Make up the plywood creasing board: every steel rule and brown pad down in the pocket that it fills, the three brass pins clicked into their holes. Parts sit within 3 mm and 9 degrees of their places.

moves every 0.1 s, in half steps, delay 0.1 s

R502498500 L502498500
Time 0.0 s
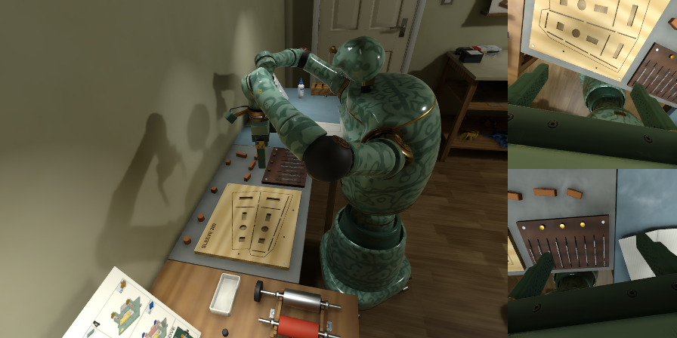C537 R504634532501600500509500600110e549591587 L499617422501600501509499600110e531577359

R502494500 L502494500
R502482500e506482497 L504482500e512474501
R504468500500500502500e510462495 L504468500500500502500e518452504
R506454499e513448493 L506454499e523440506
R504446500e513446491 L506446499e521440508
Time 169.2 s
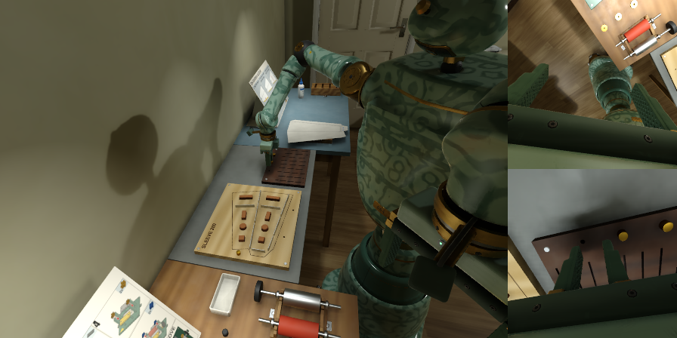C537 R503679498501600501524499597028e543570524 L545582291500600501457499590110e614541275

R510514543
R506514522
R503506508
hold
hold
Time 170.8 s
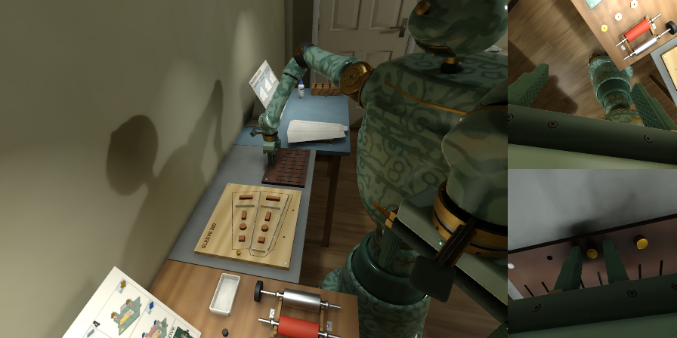C537 R506687509501600501524499597028e544572524 L545582291500600501457499590110e614541276

hold
hold
R500498500
R500496500
R500480500
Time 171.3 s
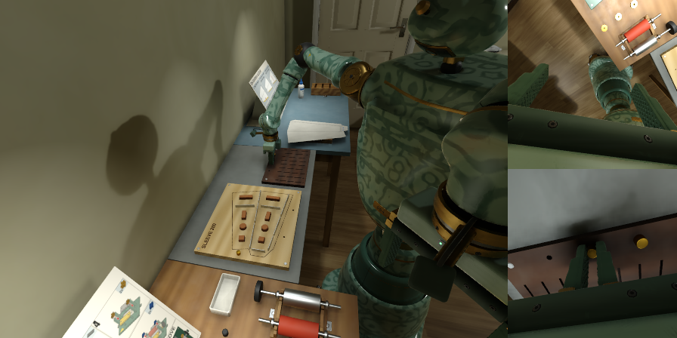C537 R506687509501600501524499597012e544572524 L545582291500600501457499590110e614541276

R500462496
R502452480
R504456457
R504470427
R506486403
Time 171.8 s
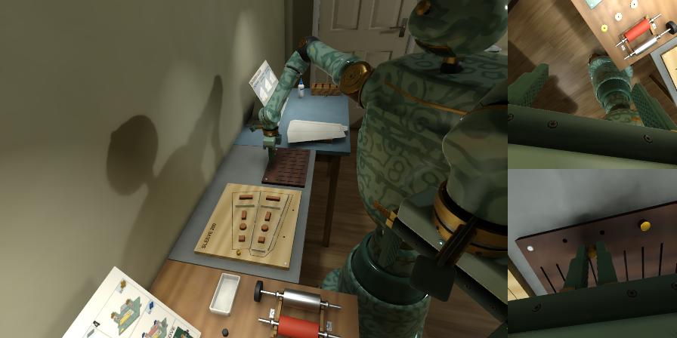C537 R506677503501600501524499597012e547567525 L545582291500600501457499590110e614541276

R507496391
R507498389
R507498389
R509498389
R507498389
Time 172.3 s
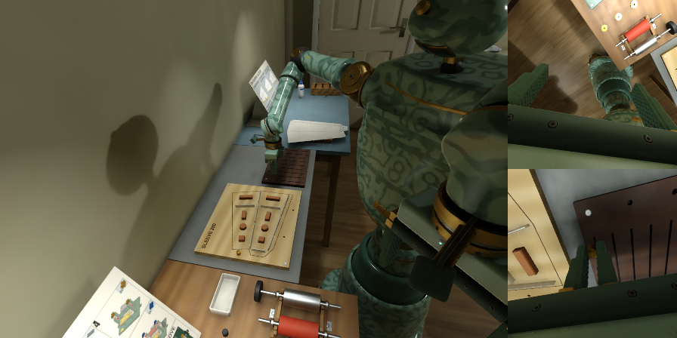C537 R508676474501600501524499597012e540575523 L545582291500600501457499590110e614541276

R507498389
R507500389
R507500389e445568442
R507500391
R507500391
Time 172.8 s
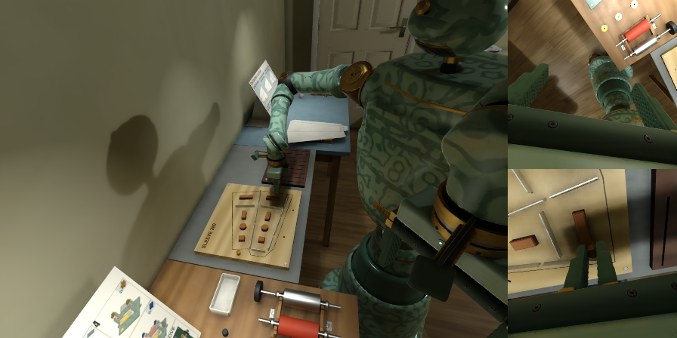C537 R509676444501600501524499597012e527594512 L545582291500600501457499590110e614541276

R507502389
R507502389
R507502389
R507502393
R506504405
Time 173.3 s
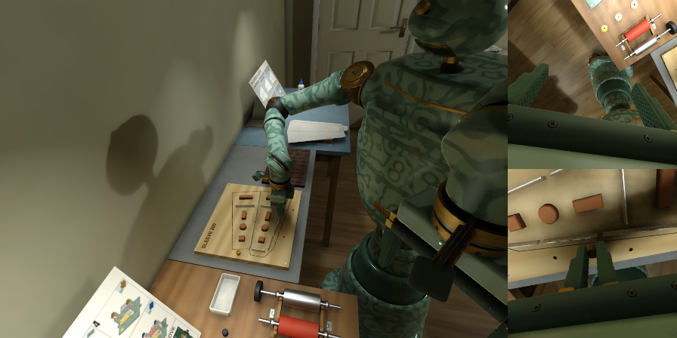C537 R510677415501600501524499597012e514609489 L545582291500600501457499590110e614541276

R505506419
R503510446
R503514470
R503510488
hold
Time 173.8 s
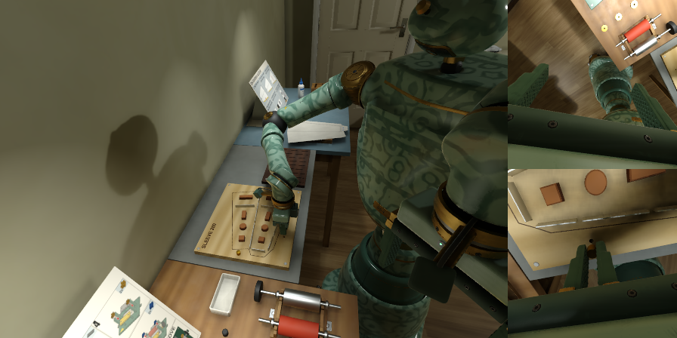C537 R511679399501600501524499597012e509615471 L545582291500600501457499590110e614541276

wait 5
R500500502
hold
hold
hold
R500508500
R502516500
R502518500
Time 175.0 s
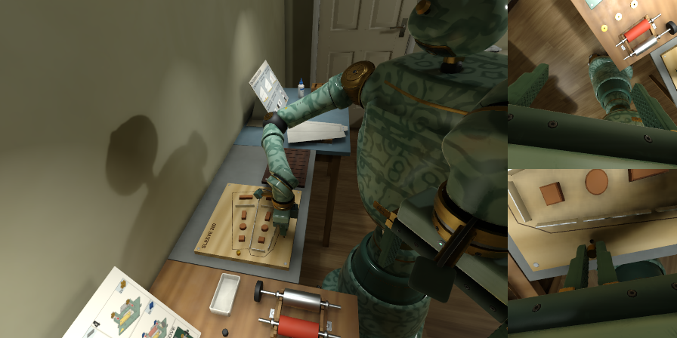C537 R511680399501600500524499597012e510616471 L545582291500600501457499590110e614541275

R500514500
R500512500
R502512500
R500514500
R502516502
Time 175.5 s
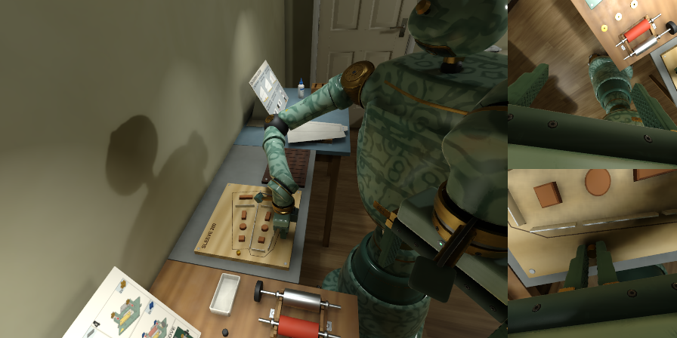C537 R511684399500600500524499597012e511618470 L545582291500600501457499590110e614541275

R502518502
R502518502
hold
hold
R502504502
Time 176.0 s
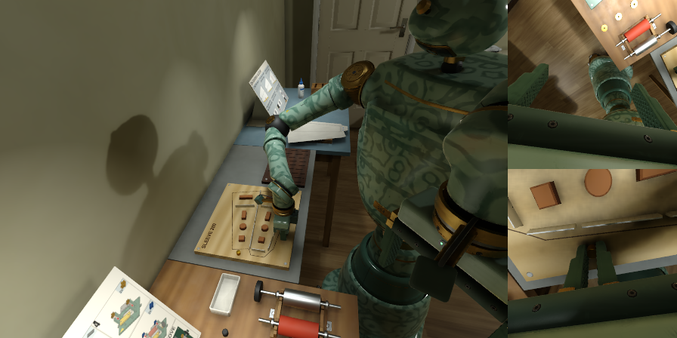C537 R511686399500600500524500597012e511618470 L545582291500600501457499590110e614541275

R502498502
R502496502
hold
hold
R502496502500500500510
hold
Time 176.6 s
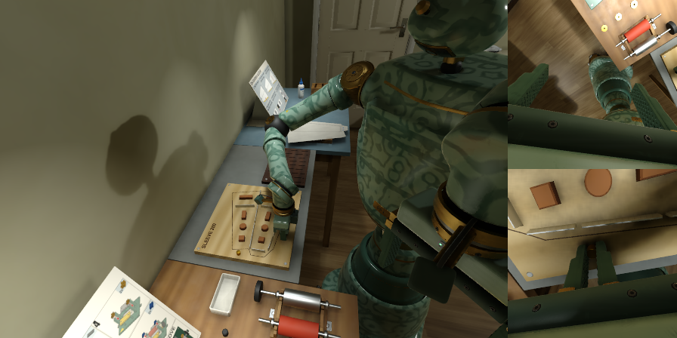C537 R511686399500600500524500597012e511618470 L545582291500600501457499590110e614541275

hold
hold
R500490500
R500470500
R500464518500500500506
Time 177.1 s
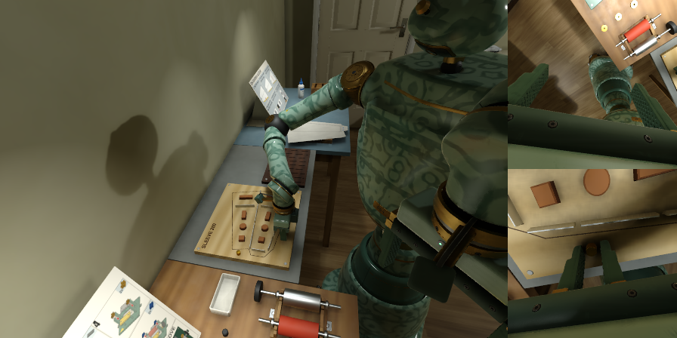C537 R512684399500600500524500597022e511618471 L545582291500600501457499590110e614541275

R500472548
R499484580
R498490600
R499496608
R499498608
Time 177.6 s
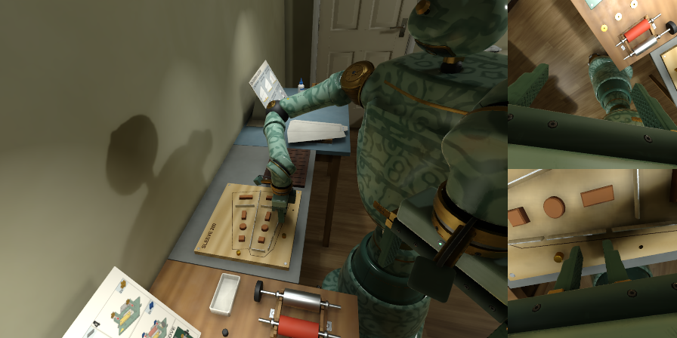C537 R511678417500600500524500597028e513611485 L545582291500600501457499590110e614541275

R497498611
R499498610
R499498610
R499500610
R497500611
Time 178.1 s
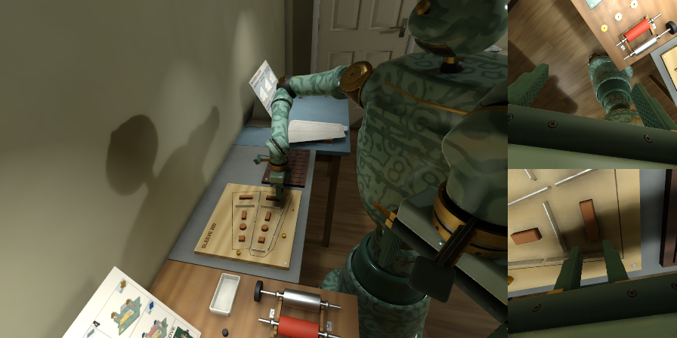C537 R511678446500600500524500597028e525597509 L545582291500600501457499590110e614541275

R497500609
R497498609
R497500611
R499500610
R497500611
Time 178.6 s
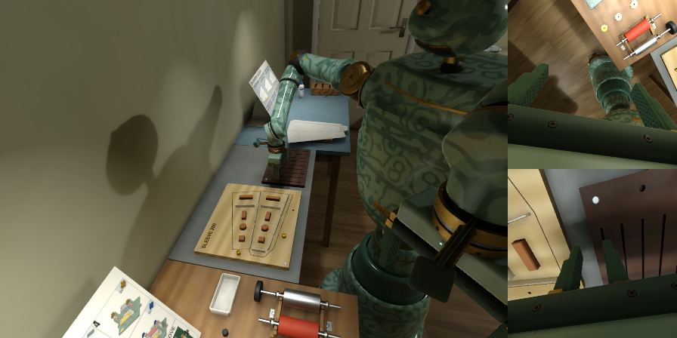C537 R510678475500600500524500597028e538578522 L545582291500600501457499590110e614541275

R497500611
R497502611e531462509
R497502609e525472506
R497502609e523480506
R499504602
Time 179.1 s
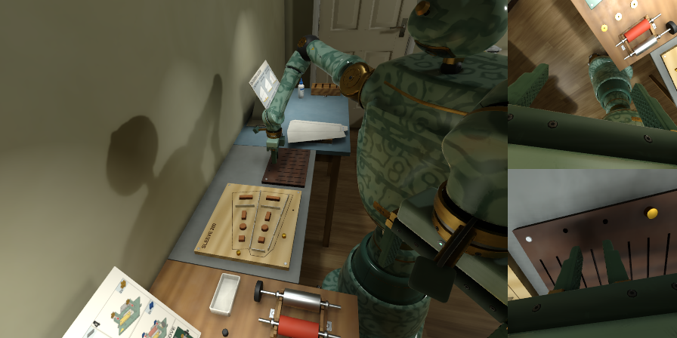C537 R510679505501600500524500597028e547566525 L545582291500600501457499590110e614541276

R500506590
R500508568
R498512542
R500512522
hold
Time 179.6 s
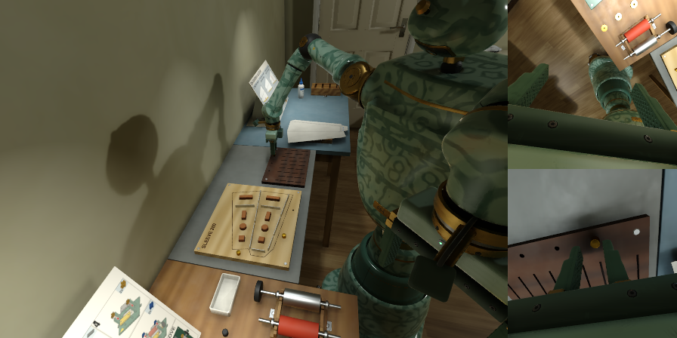C537 R509681522501600500524500597028e549565526 L545582291500600501457499590110e614541275

hold
R500500500
hold
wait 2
R500506500
R500512500
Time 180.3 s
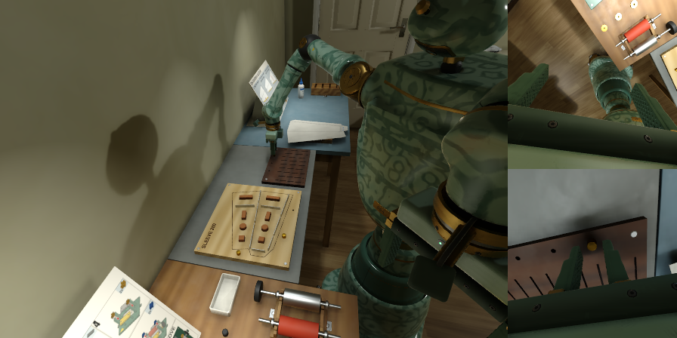C537 R509682524501600500524499597028e548565526 L545582291500600501457499590110e614541275

R500518500
R502520500
R502516500
R500510500
R500504500
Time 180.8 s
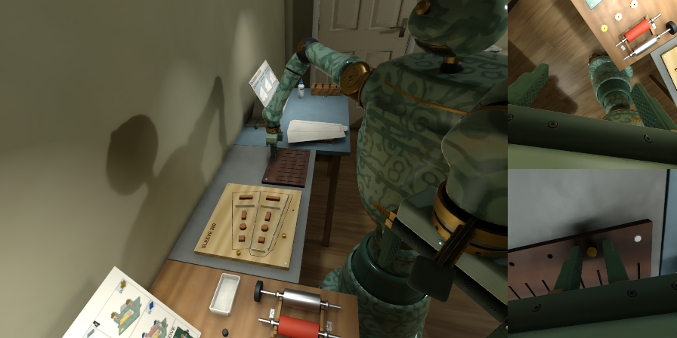C537 R510686524501600500524499597028e546568525 L545582291500600501457499590110e614541275

hold
hold
R500498500500500500472
hold
hold
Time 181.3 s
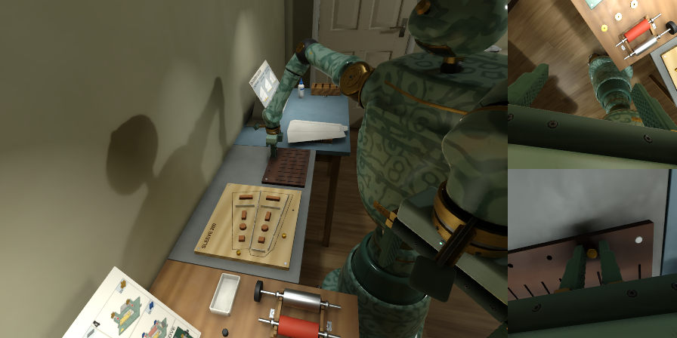C537 R510686524501600500524499597013e546569525 L545582291500600501457499590110e614541275

hold
R502496500
R502482500
R502464498
R502454482
R507454461
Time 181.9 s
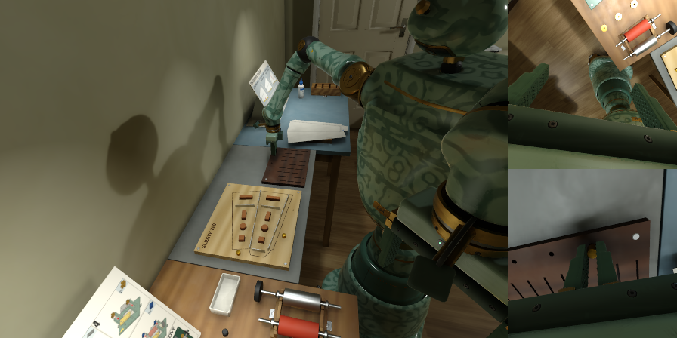C537 R510683523501600501524499597012e548566525 L545582291500600501457499590110e614541276

R510470433
R514486408
R517496394
R517496392e488522499
R515498392
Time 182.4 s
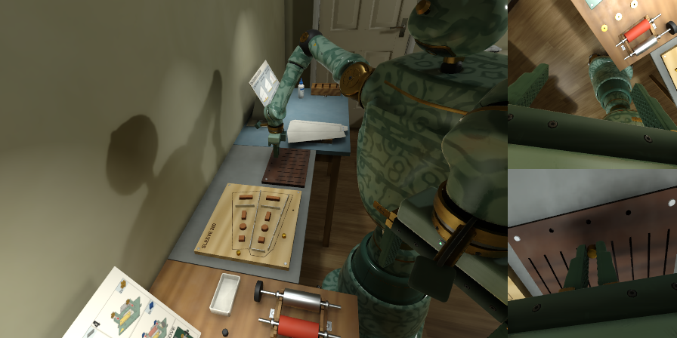C537 R512676505501600501523499597012e548562525 L545582291500600501457499590110e614541276

R515498394
R517500394
R517500394
R517500394
R515500394
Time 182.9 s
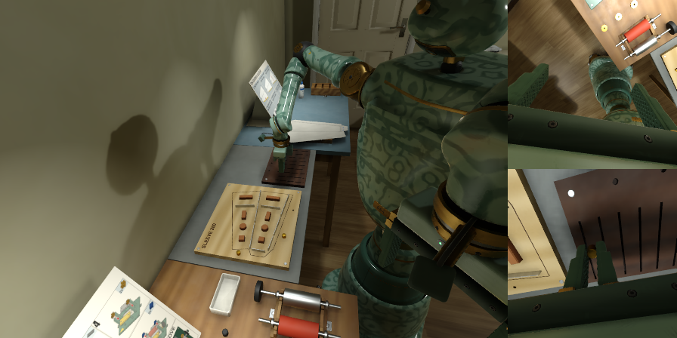C537 R516676479501600501524499597012e542572523 L545582291500600501457499590110e614541276

R515500394
R515502394
R515502394
R515504396
R514504406e452568434
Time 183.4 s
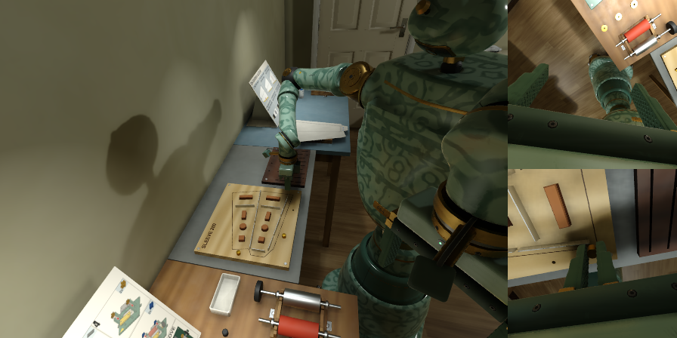C537 R520676448501600500524499597012e529594514 L545582291500600501457499590110e614541276

R512506423e461554439
R508512449
R506516471
R503510488
hold
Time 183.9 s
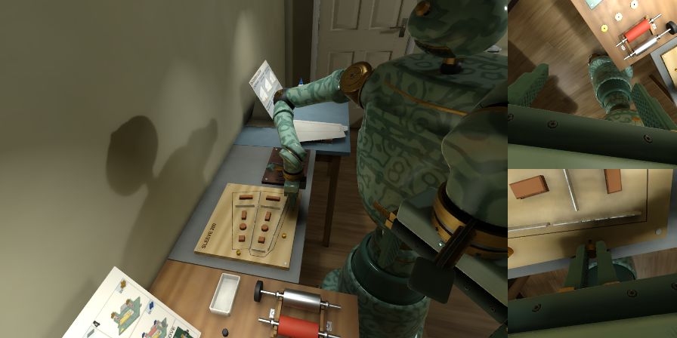C537 R522679430501600500524499597012e521607501 L545582291500600501457499590110e614541276

R502500500
hold
hold
R502508500
R500516500
R500518500
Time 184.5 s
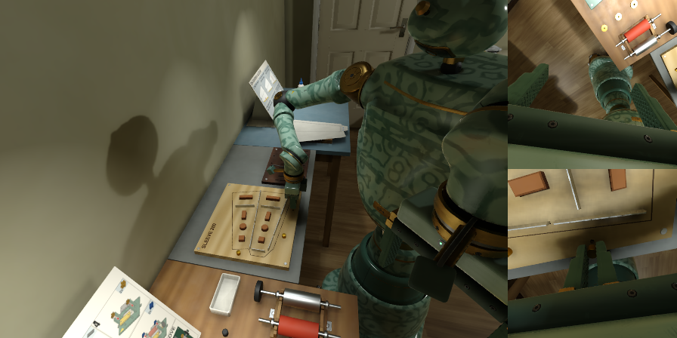C537 R523681430501600500524500597012e521608500 L545582291500600501457499590110e614541276

R500514500
R502512500
R500514500
R500514500
R502516500
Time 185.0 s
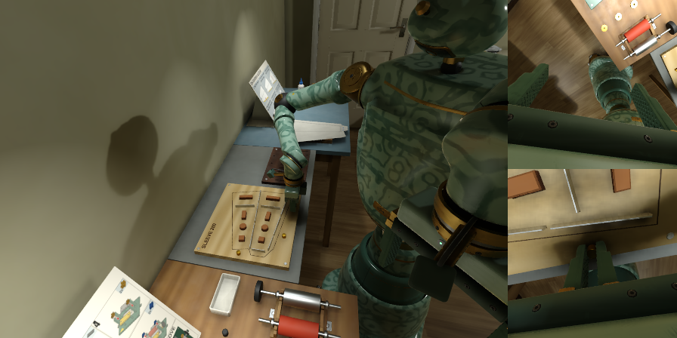C537 R522684430500600500524499597012e522610499 L545582291500600501457499590110e614541276

R502518500
R502518500
hold
R502510500
R502504500
R502498500
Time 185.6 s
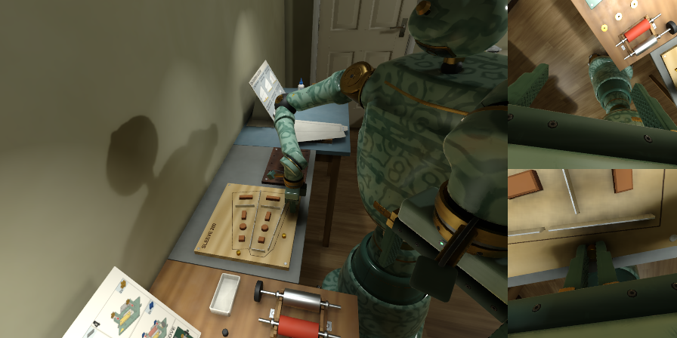C537 R522686430500600500524500597012e522611499 L545582291500600501457499590110e614541276

R502496500
hold
hold
R502496500500500500510
hold
hold
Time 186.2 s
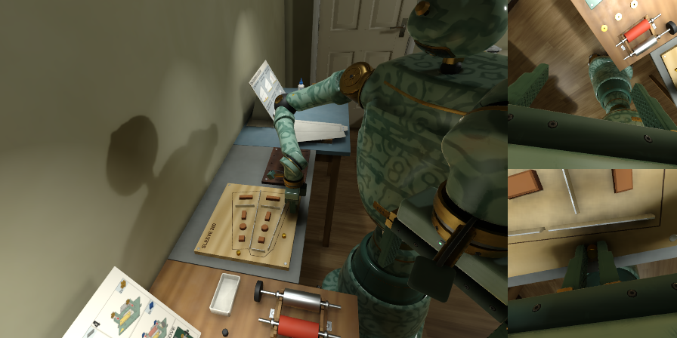C537 R523686430500600500524500597022e522611499 L545582291500600501457499590110e614541276

hold
R500490500
R500474500
R497462514500500500540
R489460537500500500540
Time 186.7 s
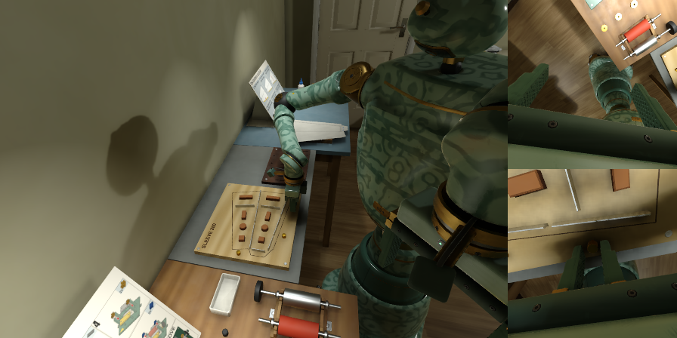C537 R523682430500600500524500597022e522609500 L545582291500600501457499590110e614541276

R481462562500500500536
R473468583
R472472593
R470472595
R470472595
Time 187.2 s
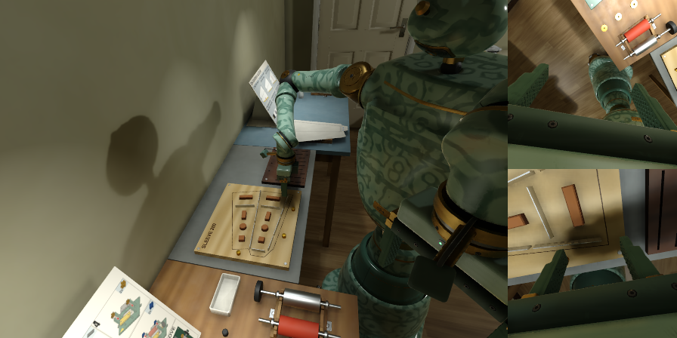C537 R516673449500600500524500597070e528593513 L545582291500600501457499590110e614541276

R468472595
R471474589
R476474576
R481476560
R487480541
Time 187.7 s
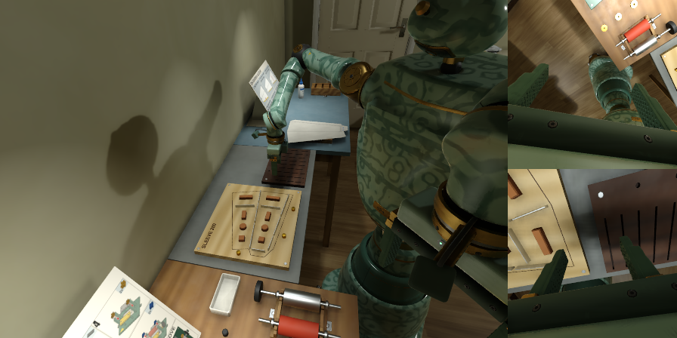C537 R509666472500600500524500597070e541573523 L545582291500600501457499590110e614541276

R494488523
R497494508
hold
hold
hold
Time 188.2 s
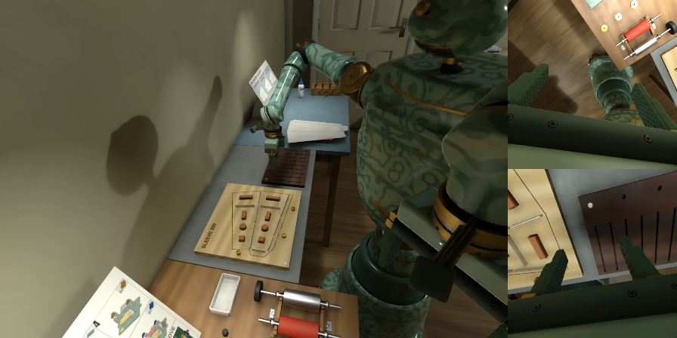C537 R508664476500600500524500597070e544568524 L545582291500600501457499590110e614541276

hold
hold
hold
hold
hold
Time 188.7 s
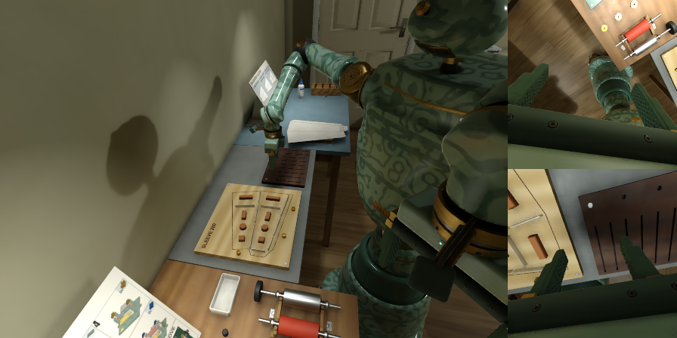C537 R508664476500600500524500597070e544568524 L545582291500600501457499590110e614541276

hold
hold
hold
hold
hold
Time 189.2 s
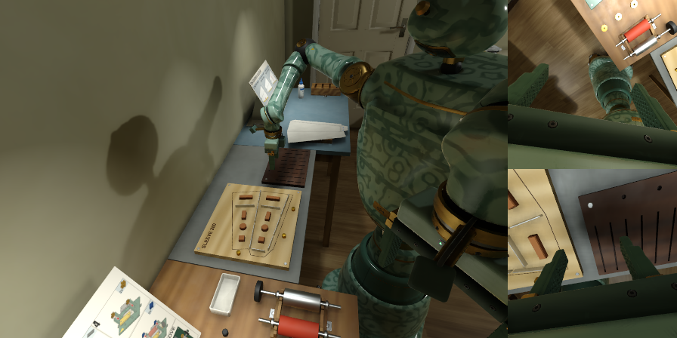C537 R508664476500600500524500597070e544568524 L545582291500600501457499590110e614541276

done
